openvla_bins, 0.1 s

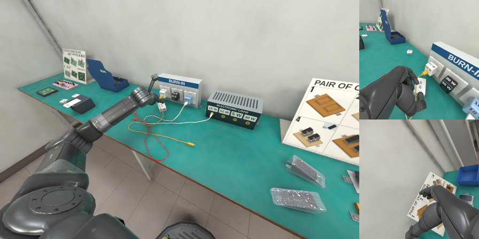R 488 -105 182, 3 -48 87, 99 13 5, 96, tips 15 -12 123, 21 106 124, 4 106 125, -13 107 122, -28 104 102. L -114 -115 725, 56 21 80, 68 45 -58, 11, tips 17 -29 106, 18 -66 108, 7 -43 74, -10 -40 66, -21 -39 60. Base. Head 28 37. Camera 506, -6 -73 -68

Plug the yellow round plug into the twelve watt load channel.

128 128 128 128 128 128 255 128 128 128 128 128 128 128 128 128 128 128 128 128 128 128 133 136 120 130 139 137 29 128 128 128 128 128 128 128 128 128 128 128 128 128 128 128 128 128 128 128 128
